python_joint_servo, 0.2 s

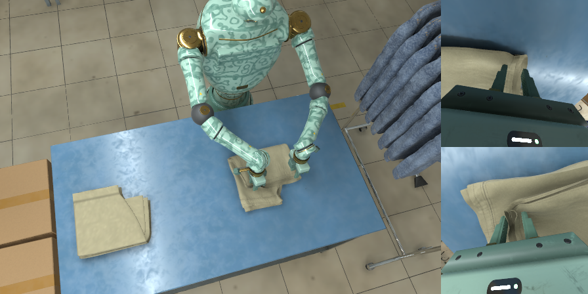R joints 88 9 -98 53 -124 82 110, 638 -88 37, 17 -1 -98, -98 -6 -17, 30. L joints 71 13 -62 60 83 -104 -17, 629 116 39, 16 -1 -99, 99 1 16, 30. Torso joints 296. Base. Camera 1052 -443 1497, -39 16 -91, 27 96 6
right.servo_j([1.543, 0.160, -1.711, 0.926, -2.165, 1.433, 1.923])
right.gripper.move(0.030)
left.servo_j([1.246, 0.219, -1.083, 1.053, 1.447, -1.812, -0.292])
left.gripper.move(0.030)
torso.move(0.296)
base.move(0.000, 0.000, 0.000)

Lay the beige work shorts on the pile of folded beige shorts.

right.servo_j([1.552, 0.139, -1.706, 0.878, -2.155, 1.434, 1.894])
right.gripper.move(0.040)
left.servo_j([1.271, 0.196, -1.075, 0.999, 1.451, -1.811, -0.321])
left.gripper.move(0.040)
